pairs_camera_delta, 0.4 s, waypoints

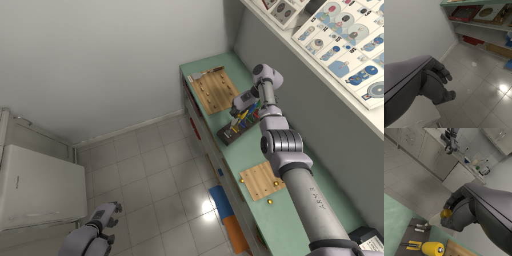R 244 -71 780, 0 43 90, -92 35 -17, 20, tips 15 29 124, 22 64 126, 5 64 125, -11 40 66, -27 38 59. L -339 399 672, 3 62 79, 7 78 -62, 26, tips 15 -26 124, 22 -68 126, 5 -68 126, -11 -40 66, -27 -38 59. Base. Camera 992, 0 -44 -90

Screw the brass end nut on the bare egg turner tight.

R: position x=-1 y=+0 z=+1 rotation rx=+0.1 ry=+8.2 rz=+15.8 grip=-17 thumb thumb_x=+1 thumb_y=+12 thumb_z=-3 index index_x=+0 index_y=-3 index_z=-1 middle middle_x=+0 middle_y=-4 middle_z=-1 ring ring_x=+0 ring_y=+0 ring_z=-3 little little_x=+0 little_y=+0 little_z=-2 | L: position x=+0 y=+0 z=+0 grip=+1 thumb thumb_x=+0 thumb_y=+0 thumb_z=+0 index index_x=+0 index_y=+0 index_z=+0 middle middle_x=+0 middle_y=+0 middle_z=+0 ring ring_x=+0 ring_y=+0 ring_z=+0 little little_x=+0 little_y=+0 little_z=-1 | base forward=+0 left=+0 turn_left=+0.0
